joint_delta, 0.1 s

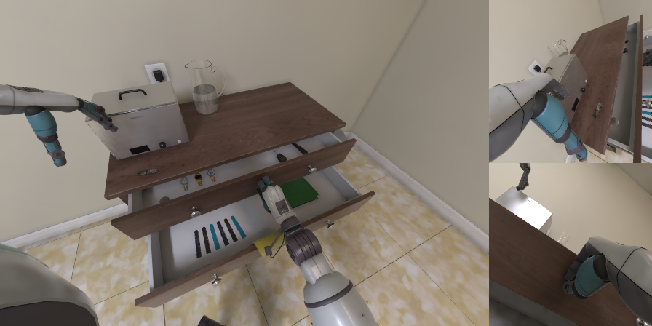R joints 37 24 -40 114 12 -2 6, 612 113 672, 61 61 -50, 35 36 87, 0, tips 22 40 154, 26 61 150, 9 54 93. L joints -1 52 71 137 79 -93 11, 404 542 936, 0 0 -100, -100 0 0, 119, tips 21 13 152, 30 -130 154, 6 -130 154. Torso joints 291. Camera 245 27 1238, 61 25 -75, 38 -93 0

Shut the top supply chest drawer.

R541459485451497489497500t499506500i498508505m500500500 L500500499499500501500500
